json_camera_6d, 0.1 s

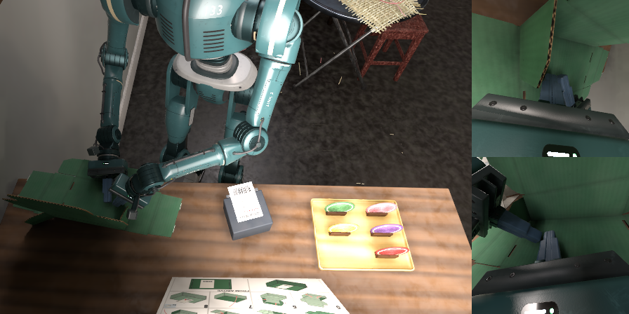R -398 130 976, 9 96 -27, -99 7 -10, 0. L -365 140 970, -66 42 62, -73 -55 -41, 0. Base. Camera 939, 5 -51 -86
{"right": {"position": [-0.398, 0.130, 0.976], "rotation": [0.077, -0.279, -0.957, -0.993, 0.065, -0.099], "gripper": 0.000}, "left": {"position": [-0.365, 0.140, 0.970], "rotation": [-0.171, 0.726, -0.666, -0.730, -0.547, -0.409], "gripper": 0.000}, "base": [0.000, 0.000, 0.000]}

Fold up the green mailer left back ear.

{"right": {"position": [-0.398, 0.129, 0.986], "rotation": [0.077, -0.207, -0.975, -0.993, 0.074, -0.094], "gripper": 0.000}, "left": {"position": [-0.367, 0.146, 0.980], "rotation": [-0.171, 0.732, -0.659, -0.739, -0.538, -0.406], "gripper": 0.005}, "base": [0.000, 0.000, 0.000]}
